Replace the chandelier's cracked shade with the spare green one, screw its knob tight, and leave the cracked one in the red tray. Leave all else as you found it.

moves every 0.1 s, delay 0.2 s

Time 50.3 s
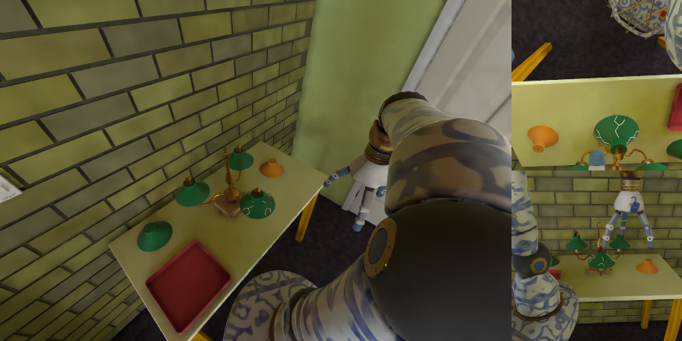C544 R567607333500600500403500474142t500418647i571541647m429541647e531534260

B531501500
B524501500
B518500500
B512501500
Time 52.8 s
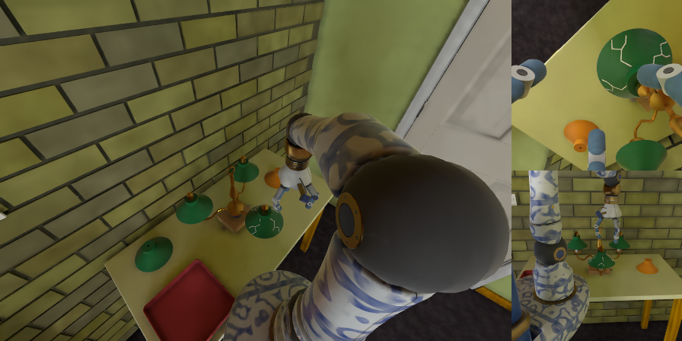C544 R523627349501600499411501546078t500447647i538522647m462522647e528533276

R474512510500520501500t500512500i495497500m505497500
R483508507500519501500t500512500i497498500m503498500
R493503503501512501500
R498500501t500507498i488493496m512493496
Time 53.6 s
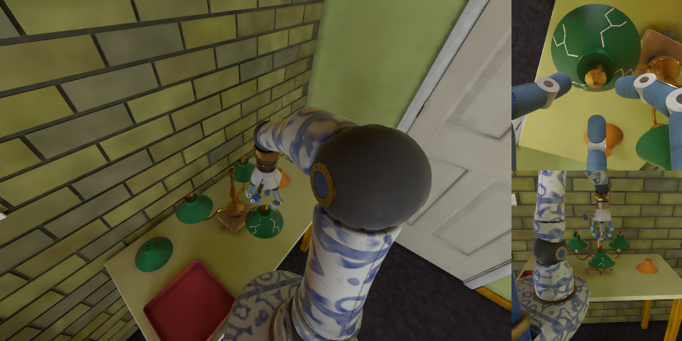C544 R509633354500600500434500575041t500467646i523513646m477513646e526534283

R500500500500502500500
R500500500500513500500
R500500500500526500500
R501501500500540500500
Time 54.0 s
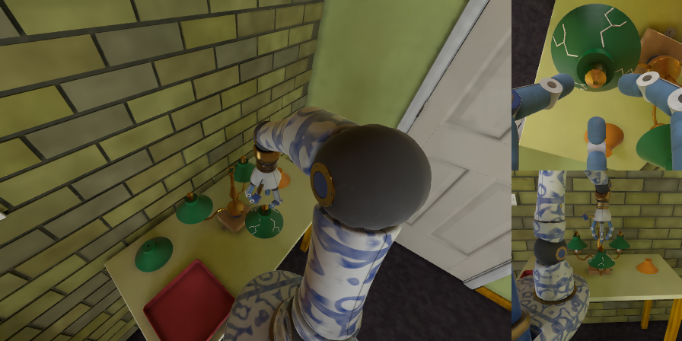C544 R509634354500600500436500577045t500469647i527515647m473515647e526534283

R501501500500549500500
R500501500500554500500
R500501501500555500500
R500501501500555500500
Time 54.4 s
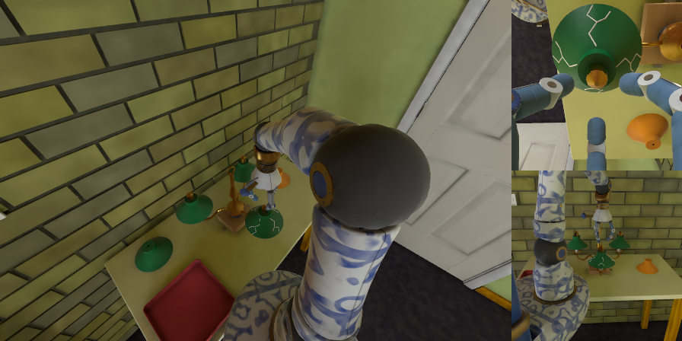C544 R509634354500600500490500599046t500469647i527515647m473515647e526535284

R501501500500554500500
R500501500500555500500
R500501500500554500500
R500501501500555500500
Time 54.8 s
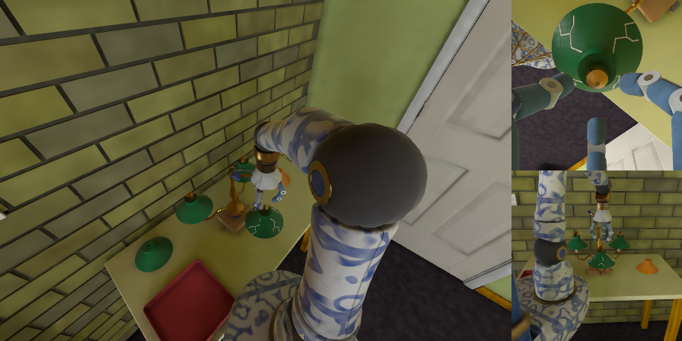C544 R509634354500600500564500577046t500469647i527515647m473515647e526535284

R500501500500554500500
R500501500500554500500
R500501500500554500500
R500501500500554499500
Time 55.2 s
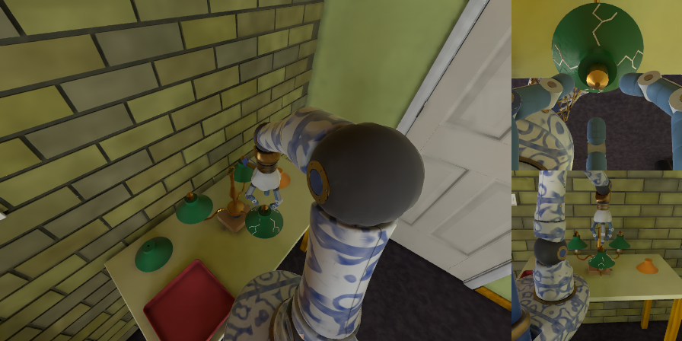C544 R509635354500600500598500519046t500469647i527515647m473515647e526535284

R500500500500553499500
R501500500500546500500
R500501500501537500500
R500501500500520500500
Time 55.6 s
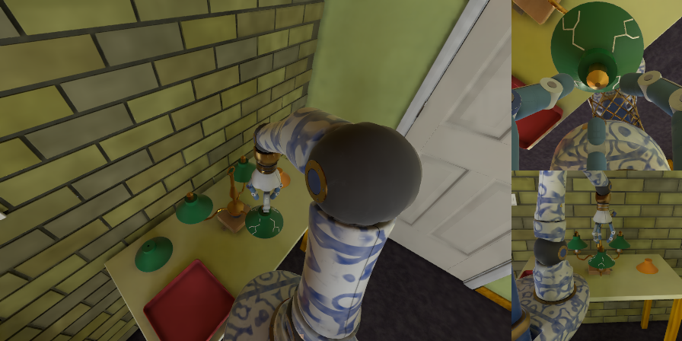C544 R509635354500600500578500438046t500469647i527515647m473515647e526535284

R500500500500507500500
hold
hold
R500502500500501500500t500503500i498499500m503499500
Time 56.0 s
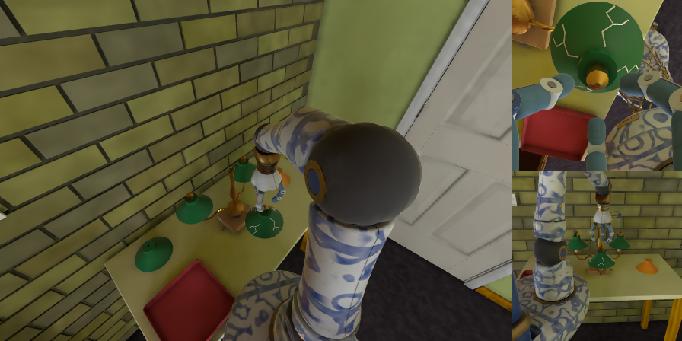C544 R509636354500600500560500420046t500469647i527515647m473515647e525535284

R500506500500504500500t500505498i494497498m506497498
R501512500500507500500t500502500i498499500m502499500
R501515500500510500500t500505499i494497498m506497498
R501516500500510500500t500499501i501501501m499501501
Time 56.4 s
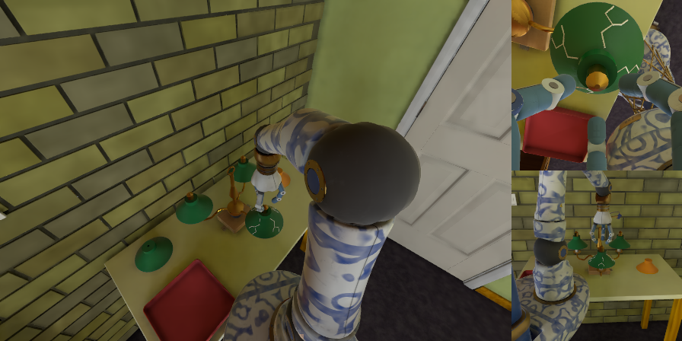C544 R509637354500600500558500418041t500472646i525514646m475514646e525535285

R500514500500508500500
R500510500500506500500
R500507499500505500500
R500504499
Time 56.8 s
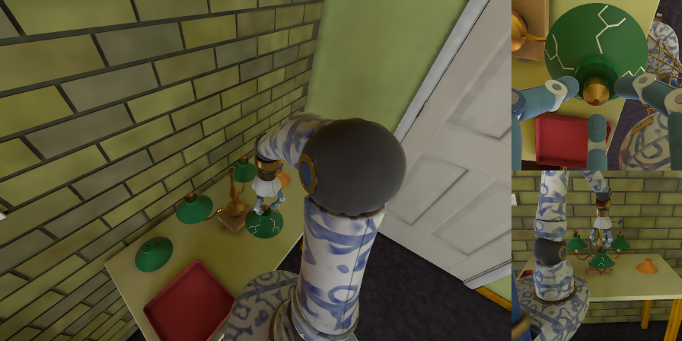C544 R509644354500600500546500411038t500473647i524514646m477514646e524536289

R500501500
hold
hold
Rt500503500i498498500m502498500
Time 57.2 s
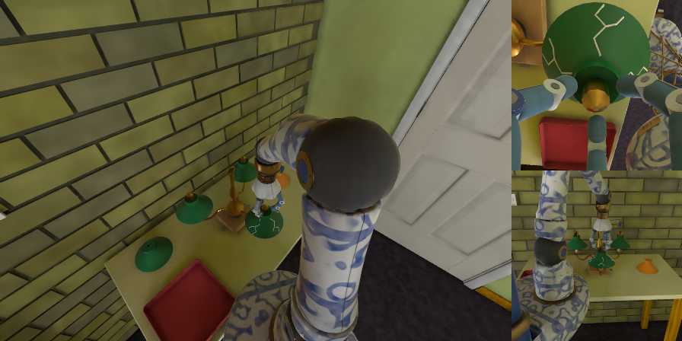C544 R509645354500600500543500410040t500472647i524514647m476514647e524536289

Rt500509500i493496500m507496500
Rt500505500i497498500m503498500
Rt500509497i488493495m512493495
Rt500502500i498499500m502499500
Rt500504501i497498501m503498501
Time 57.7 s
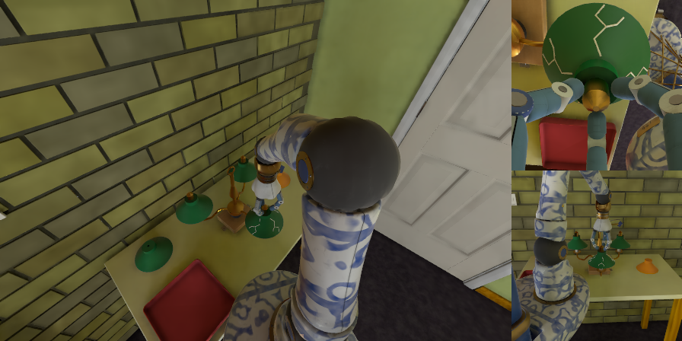C544 R509645354500600500543500410026t500479646i519511646m481511646e524536289

Rt500504498i495497498m505497498
Rt500517490i479488486m522488486
R500500500500499500500t500527482i468482473m532481473
R500499500500494500500t500524485i471483477m530483477
R500499500500487500500t500525484i470483476m531482475
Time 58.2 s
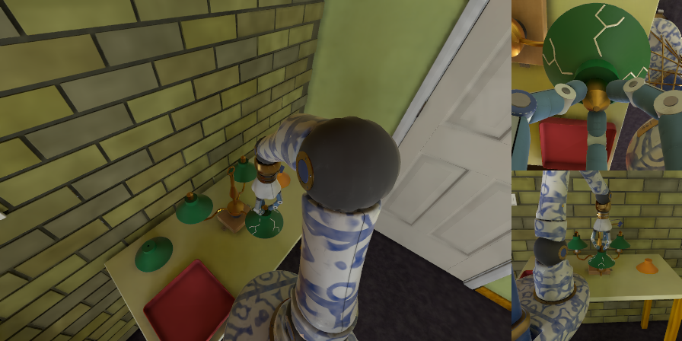C544 R509645354500600500543500410019t500482645i515509645m485509645e524536289

R500499500500478500500t500527483i468482474m533481473
R500499500500471500500t500527482i467481472m533480471
R500498500500464500500m534480471
R500498499500458500500
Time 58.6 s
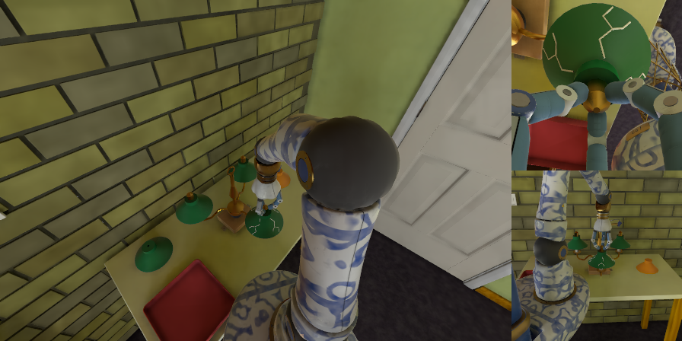C544 R509645354500600500563500422017t500484644i514508644m485509645e524536290

R500499499500451500500
R500499500500448500500
R500498500500445501500
R500498500500445501500
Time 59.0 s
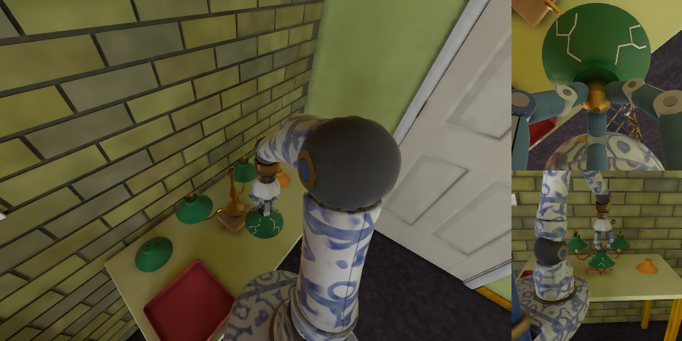C544 R509645354500600500597499475017t500484644i514508644m486509645e525536290

R500498499500445500500
R500498500500445500500
R501498500500445500500
R501498500500445501500
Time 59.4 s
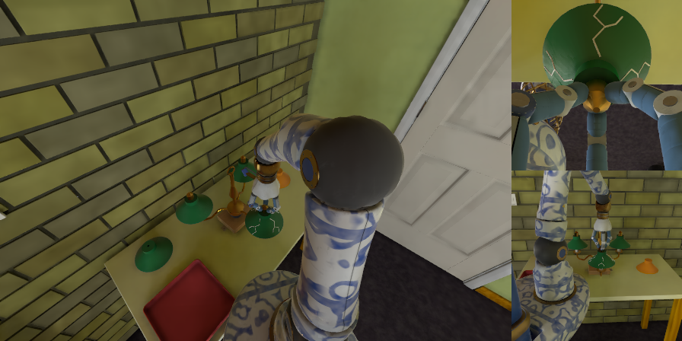C544 R509645354501600500586500551017t500484644i514508644m486509645e525536290

R500498500500444501500
R500498500500445500500
R500498500500445500500
R501498500500444500500
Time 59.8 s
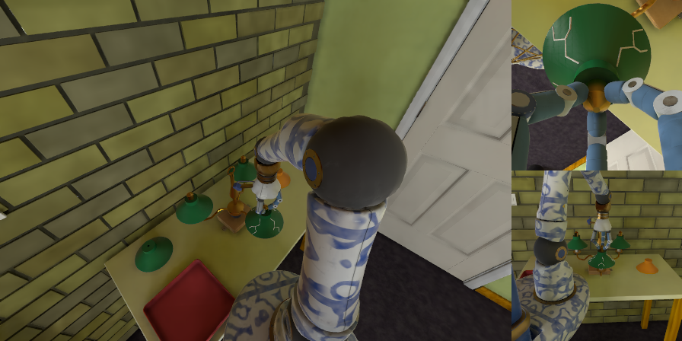C544 R509645354500600500524500597017t500483644i514508644m486509645e526536290

R501498500500445500500
R500498500500445500500
R500498500500445500500
R500498500500445500500m533479470
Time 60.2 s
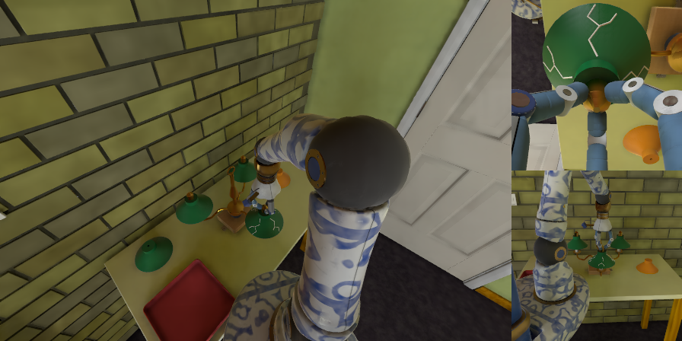C544 R509645354500600500448500585017t500484644i514508644m486509645e527536290

R500498500500446500500
R500498500499444500500
R500498500500445500500
R500498500500445500500e506500501
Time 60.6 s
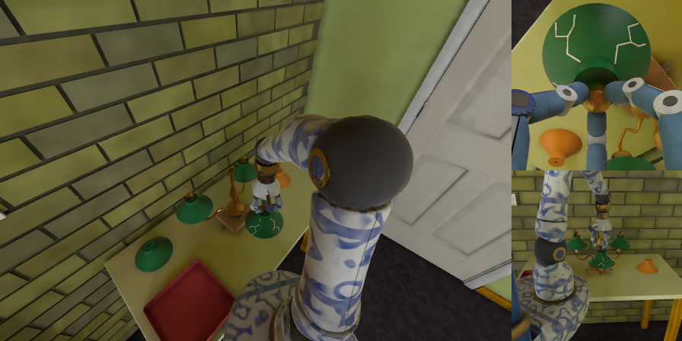C544 R509645354500600500403500523017t500483644i514508644m485508645e528536290

R500498500500445500500
R500498500500445500500
R500498500500445500500
R500498500500445500500
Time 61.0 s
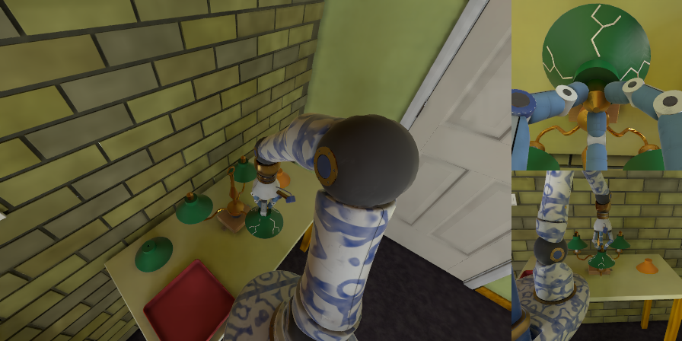C544 R509645354500600500410500456017t500484644i514508644m485508645e529536291

R500498500500445500500
R500498500500446500500
R500498500500453500500
R500498500500462500500
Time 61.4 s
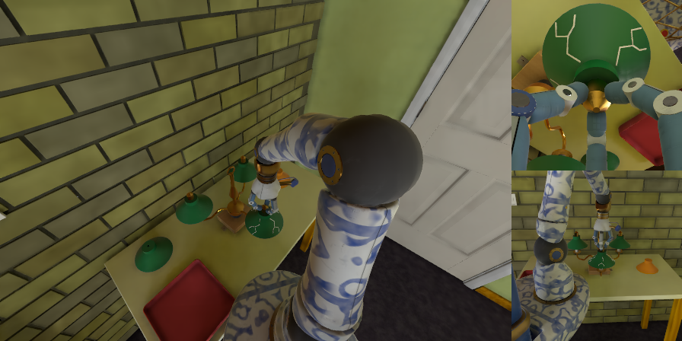C544 R509645354500600500478500402017t500483644i514508644m485508645e531536291

R500498500500479500500
hold
R500498500500499500500
hold
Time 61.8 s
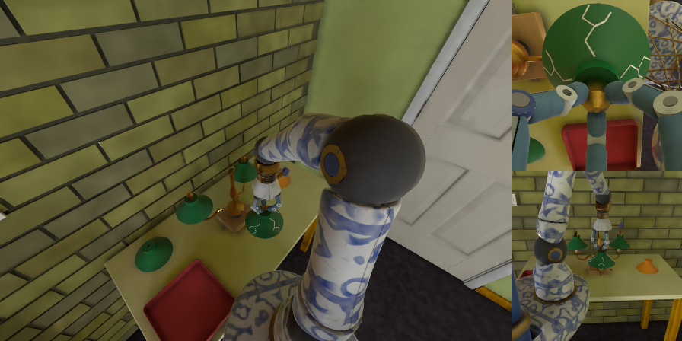C544 R509645354500600500522500403017t500483644i514508644m485508645e531536291

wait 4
R500497500
hold
hold
Rt500514493i481489489m519488488
R500497500500501500500t500499500i499500500m501500500
R500497500500502500500i501500500m499500500
R500498500500504500500t500499500i501501500m499500500
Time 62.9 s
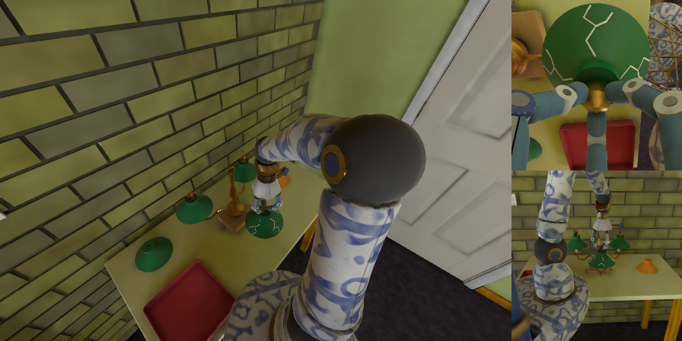C544 R509645354500600500523500403018t500483645i515508645m485509645e531536291

R500499500500514500500t500499499i501501499m499500499
R500499499500527500500t500498499i501501499m499501499
R500499499500540500500t500493501i506504500m494503500
R500500500500550500500t500492502i506504501m493504501
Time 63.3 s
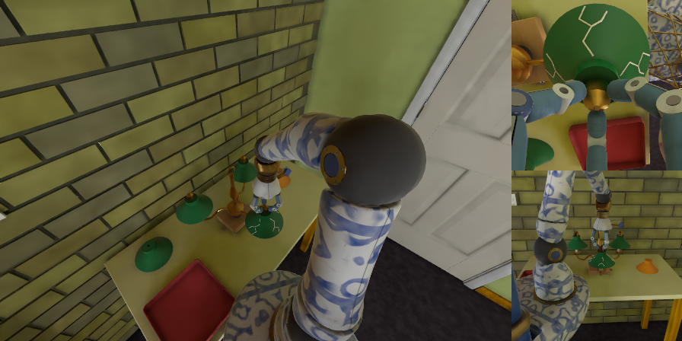C544 R509644354500600500502500400023t500480644i517510645m483510645e531536291

R500500500500555500500i506503502
R500500500500555500500i503502501m497502501
R500500500500555500500i502501501
R500500500500555500500
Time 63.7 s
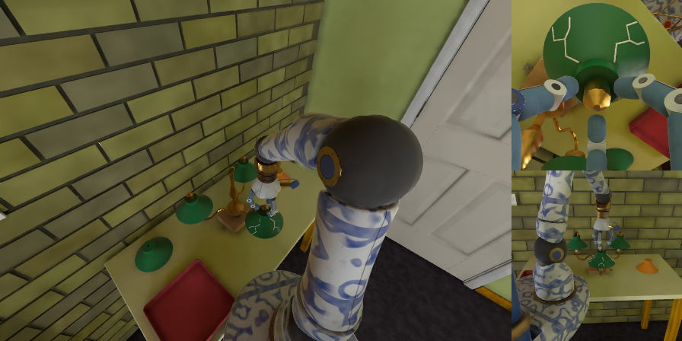C544 R509644354500600500433500425038t500473646i523513646m476514646e530536290

R500500500500556500500t500499500
R500500500500555500500
R500500500499555500500
R500500500499555500500
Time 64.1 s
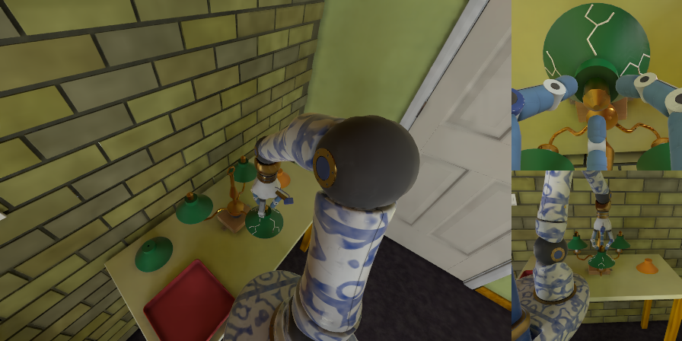C544 R509644354500600501400500496039t500472646i524514647m476514646e528536290

R500500500500555500500
R500500500500555500500
R500499500500555500500
R500500500500555500500
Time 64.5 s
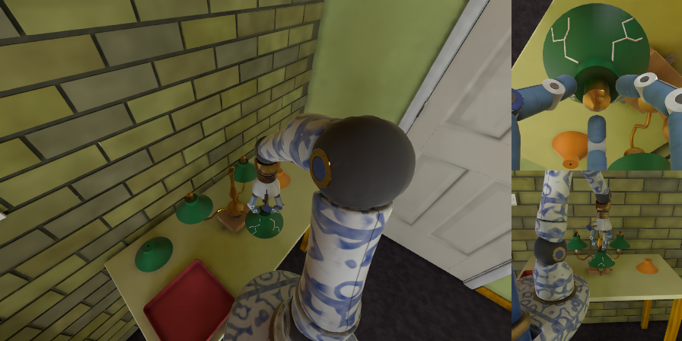C544 R509644354500600500427500569040t500472646i524514647m476514646e528536290

R500500500500556500500
R501500500500556500500
R500500500500555500500
R500500500500554500500
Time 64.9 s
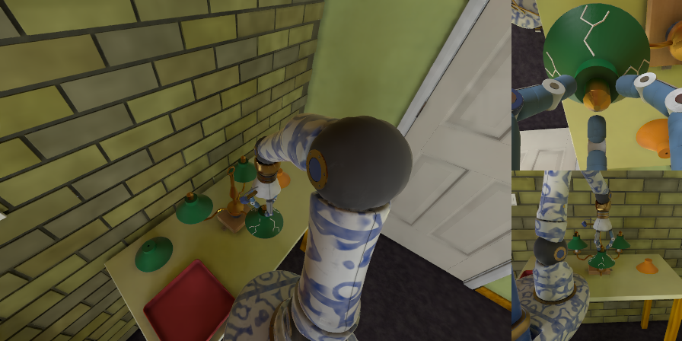C544 R509644354500600500498500600040t500472646i524514647m476514646e527536289

R500500500500556500500
R500499500500556500500
R500499500500555500500e502500501
R500500500500555500500
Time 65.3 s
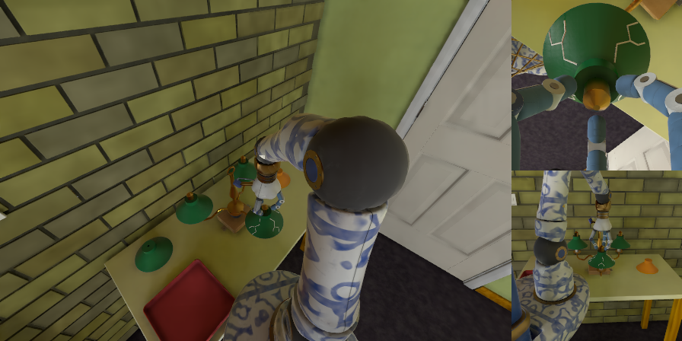C544 R509645354500600500570500571040t500472646i524514647m476514646e526536289

R500500500500555500500
R500500500500555500500
R500500500500555500500
R500500500500555500500
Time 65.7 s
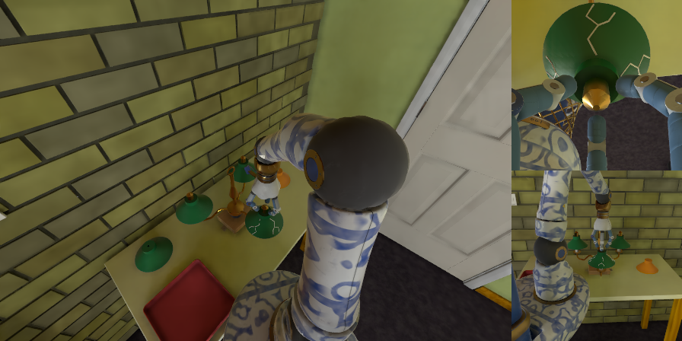C544 R509645354500600500600500500040t500472646i524514647m476514646e526536289

R500500500500556500500
R500500500500554500500
R500500500500546500500
R500500500500536500500
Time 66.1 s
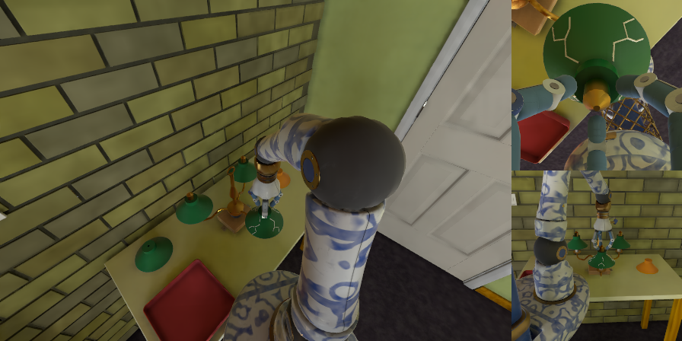C544 R509645354500600500571500429040t500472646i524514647m476514646e525536289

R500499499500521500500
hold
R500500500
hold
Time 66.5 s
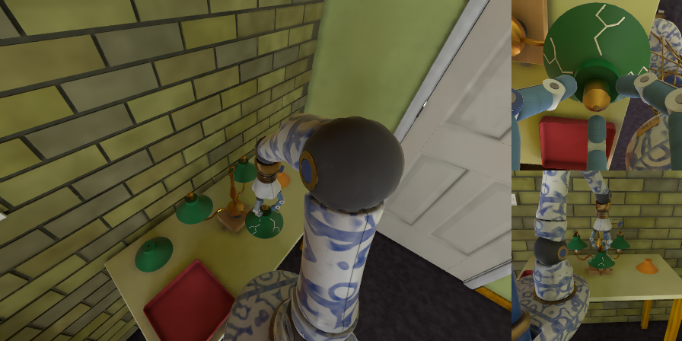C544 R509645354500600500542500409040t500472646i524514647m476514646e525536289

hold
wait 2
R500501500
hold
hold
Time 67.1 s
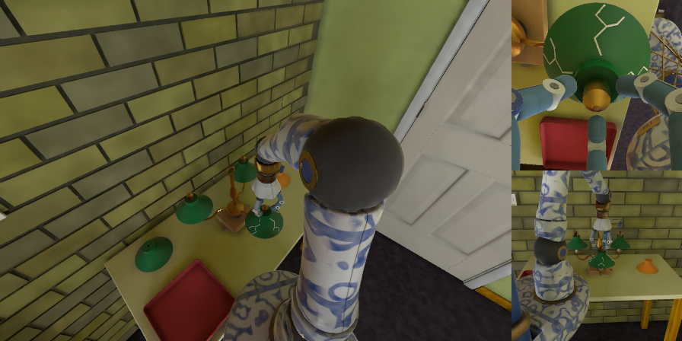C544 R509645354500600500543500410040t500472646i524514647m476514646e525536289

hold
Rt500505500i495497500m504497500
Rt500510500i491495500m509495500
Rt500506500i496497500m505497500
Rt500508497i488493495m511493495
Rt500501500i498499500m501499500
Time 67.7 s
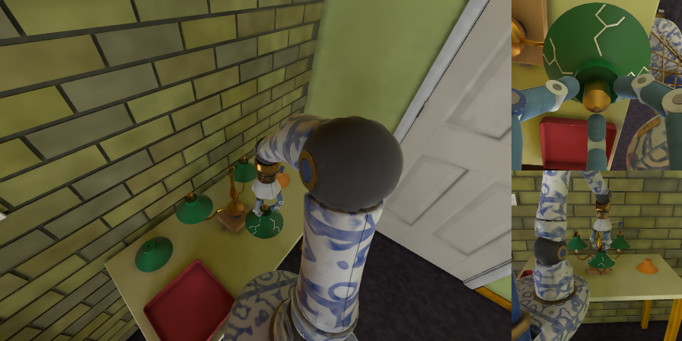C544 R509645354500600500543500410028t500478646i519511647m481511647e525536289

Rt500503499i495497498m505497498
Rt500515493i480489488m519489489
Rt500527484i467481474m532482475
R500500500500493500500t500528482i466480471m534481472
R500499500500479500500t500526484i468481473m532482474
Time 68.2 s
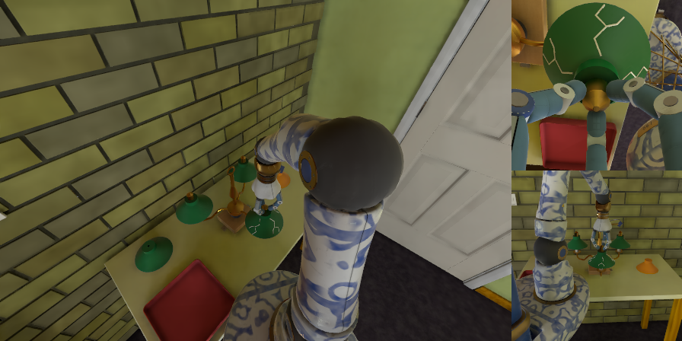C544 R509645354500600500543500410019t500482645i515508645m485508645e525536289

R500499500500465500500t500524485i469482475m530483476
R500499500500453500500t500524486i470482476m529483477
R500499500500447500500t500523486
R500499500500445500500i471482477m529483478
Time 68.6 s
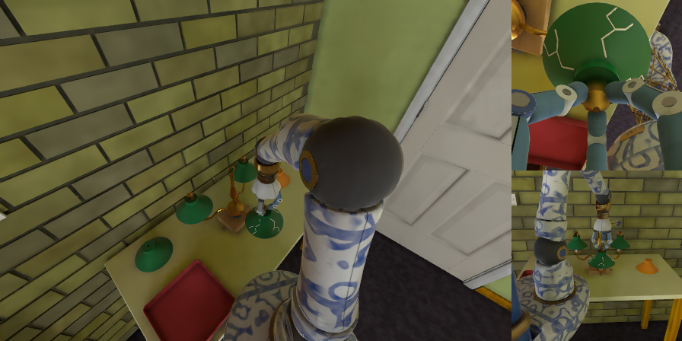C544 R509645354500600500571500430017t500483645i514509645m486508645e525536290

R500499500500445500500
R500499500500445500500
R500499500500444500500
R500499500500445501500
